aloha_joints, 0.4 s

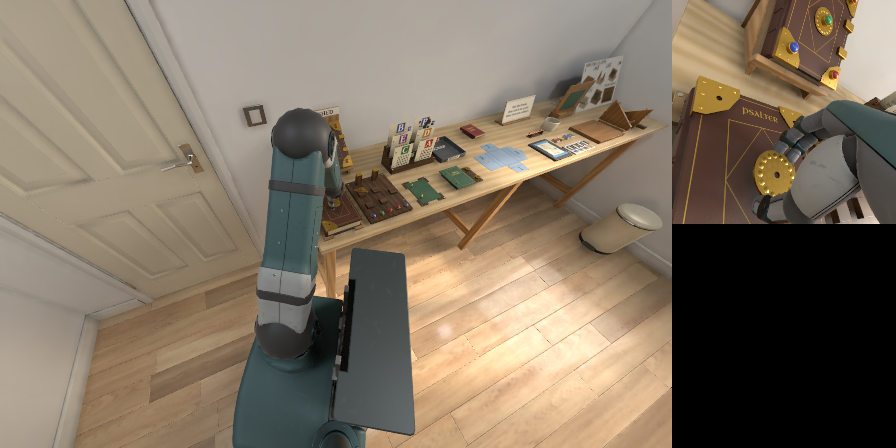R joints 92 35 114 -8 0, 51 -558 78, 0 -2 -100, -5 -100 2, 46, tips 15 16 124, 24 77 125, 6 78 125. Torso joints 679. Base. Head -82 52. Camera -50 98 774, 9 -61 -79, -99 -14 0
[1.614, 0.612, 1.993, -0.133, 0.003, 0.48, 0.015, 0.016, 0.124, 0.024, 0.077, 0.125, 0.006, 0.078, 0.125, 0.679, 0.000, 0.000, 0.000, -1.430, 0.906]

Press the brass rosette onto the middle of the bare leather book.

[1.613, 0.631, 1.990, -0.148, 0.003, 0.33, 0.015, 0.021, 0.124, 0.024, 0.074, 0.125, 0.006, 0.075, 0.125, 0.679, 0.000, 0.000, 0.000, -1.428, 0.906]
